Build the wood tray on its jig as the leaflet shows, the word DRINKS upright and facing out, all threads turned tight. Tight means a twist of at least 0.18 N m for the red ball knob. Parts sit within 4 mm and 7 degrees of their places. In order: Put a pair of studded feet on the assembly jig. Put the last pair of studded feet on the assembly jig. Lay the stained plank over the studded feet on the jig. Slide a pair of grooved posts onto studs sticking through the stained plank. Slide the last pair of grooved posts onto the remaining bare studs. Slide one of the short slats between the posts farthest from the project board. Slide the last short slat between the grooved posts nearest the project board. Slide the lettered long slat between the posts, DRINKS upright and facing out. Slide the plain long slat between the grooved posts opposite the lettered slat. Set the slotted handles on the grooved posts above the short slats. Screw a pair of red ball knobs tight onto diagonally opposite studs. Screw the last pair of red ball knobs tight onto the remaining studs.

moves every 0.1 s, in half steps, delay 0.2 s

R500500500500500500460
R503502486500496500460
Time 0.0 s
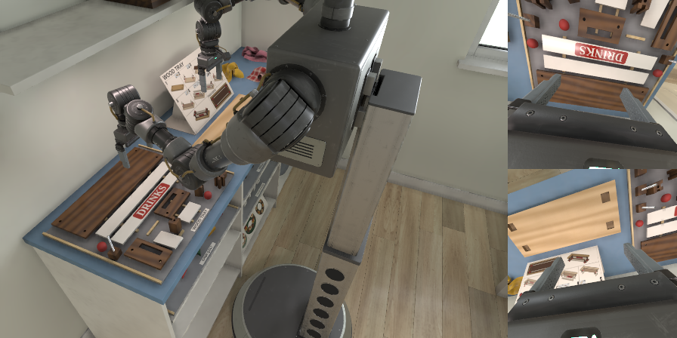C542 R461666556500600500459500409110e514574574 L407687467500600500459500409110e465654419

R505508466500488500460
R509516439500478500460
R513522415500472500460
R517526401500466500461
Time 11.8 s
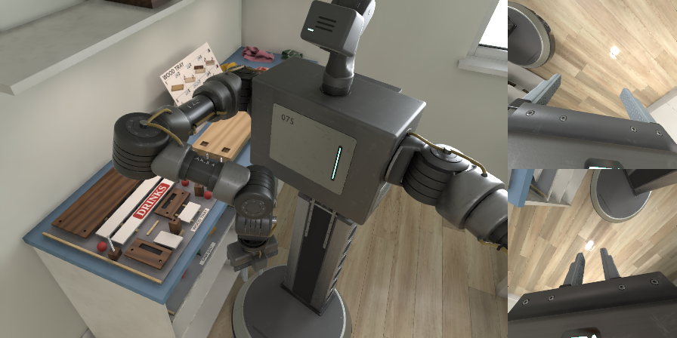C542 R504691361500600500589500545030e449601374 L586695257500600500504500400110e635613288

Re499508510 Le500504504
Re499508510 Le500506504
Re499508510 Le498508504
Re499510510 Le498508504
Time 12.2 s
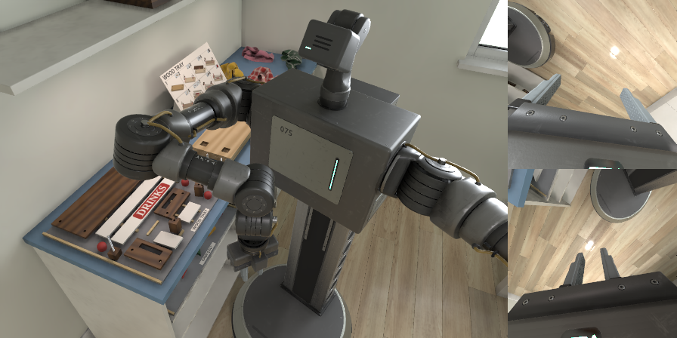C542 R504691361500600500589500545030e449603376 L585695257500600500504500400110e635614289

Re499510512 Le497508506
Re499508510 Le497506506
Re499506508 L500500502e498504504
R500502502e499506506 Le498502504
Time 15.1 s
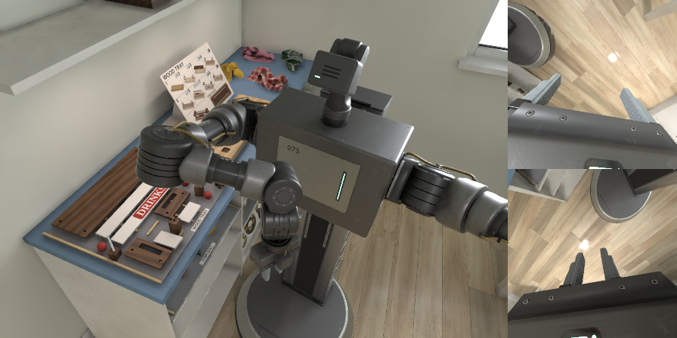C542 R516692365500600500584500554030e459606377 L608695270500600500514500401110e653617309

L500498502 B467502424
B466503421
L500500500 B466503420
R500500502 B467503423
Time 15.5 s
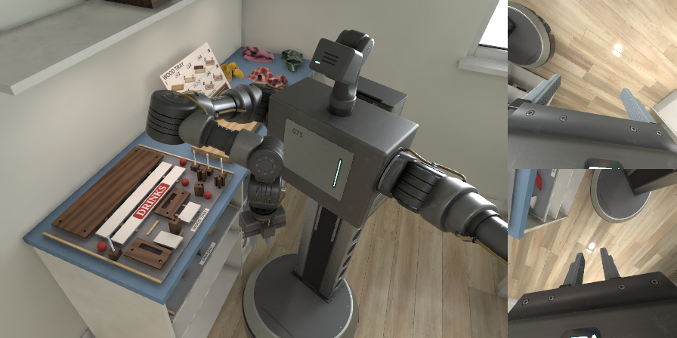C542 R510692387500600500594500534030e457606412 L578695274500600500492500400110e631617302

B468502427
B470502433
B473502437
B476502443
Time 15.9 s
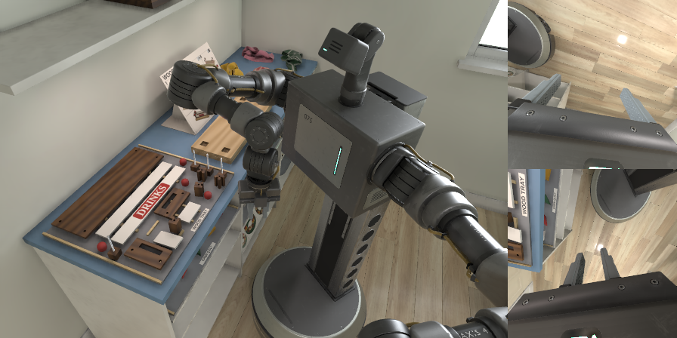C542 R508692412500600500599500511030e463606448 L548695286500600500469500405110e606617300

B480501453
L500500500 B484501464
R500500496 B488501472
L502502496 B493501483
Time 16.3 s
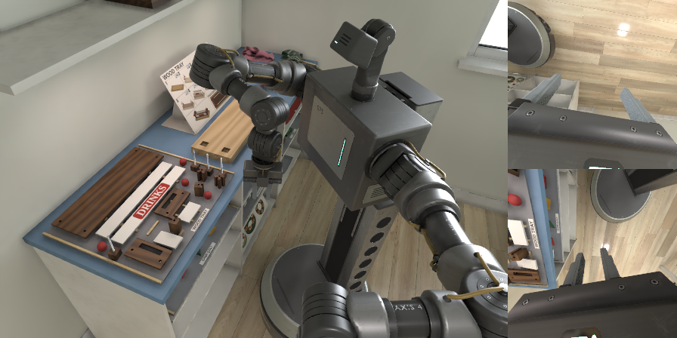C542 R511692430500600500600500494030e472606473 L529695299500600500453500412110e588617303

R500500496 L504502496 B498501492
B503501491
B508500479
R498500502 L494500501 B513500464
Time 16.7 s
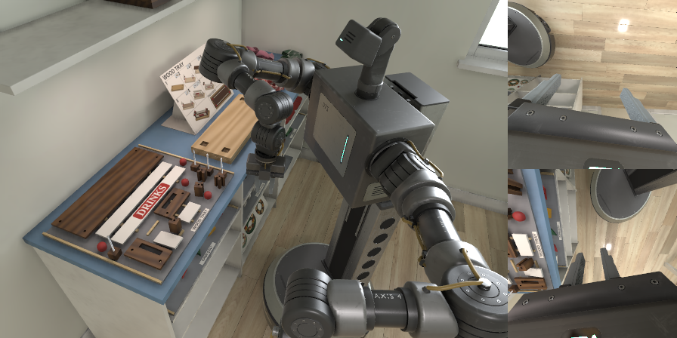C542 R513692435500600500599500488030e477606481 L524695303500600500448500414110e583617304

L492498505 B518500451
R493502505 L492498505 B523499440
B526499431
L496500502 B527499426
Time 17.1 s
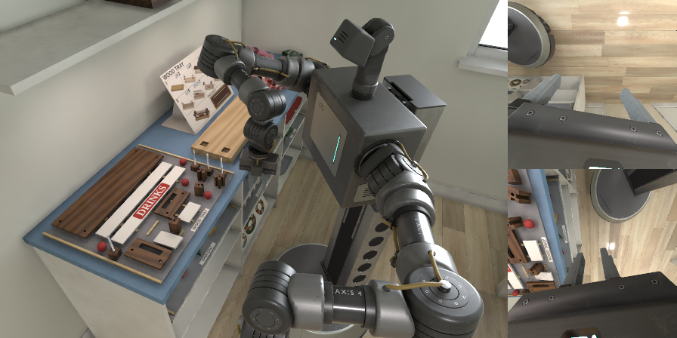C542 R506692440500600500598500480030e474606489 L505695308500600500441500419110e564617305

B529498422
B530498419
R500500504 L500498504 B529498421
R500500504 B527498426
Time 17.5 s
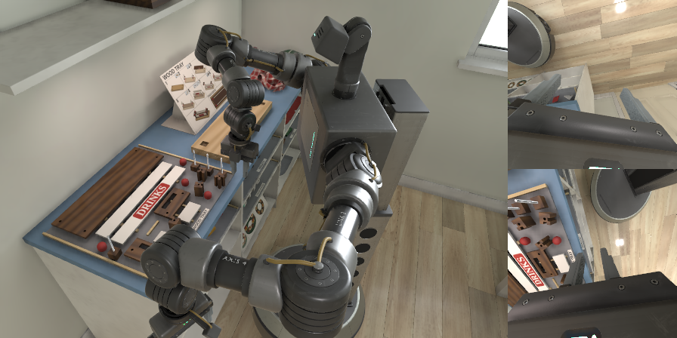C542 R492692457500600500592500460030e470606511 L463696328500600500426500433110e520617312

B525498433
B521499444
B517499456
R504498496 L506498497 B512499469
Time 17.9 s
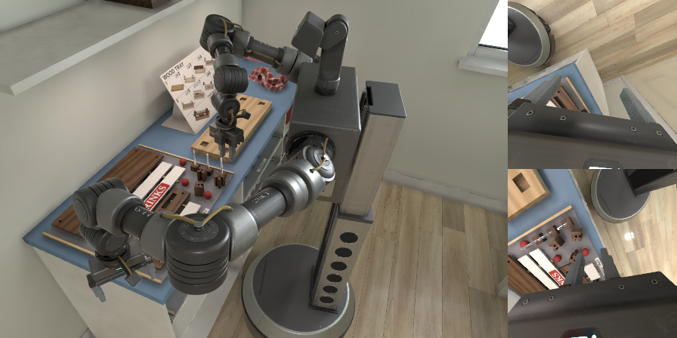C542 R481692474500600500582500443030e472606534 L429696353500600500414500449110e478617329

L504500496 B507499483
B502500491
R502498496 L505498494 B500500482
L502498498 B500500465
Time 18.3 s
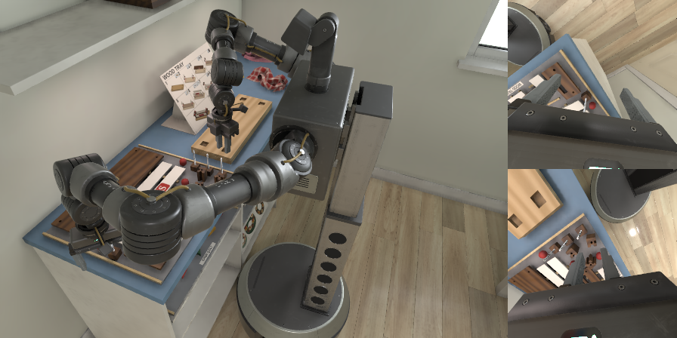C542 R477692486500600500575500433030e474606544 L411696372500600499408500460110e460617339

B500500451
B500500447
L499498506 B500500452
B500500466
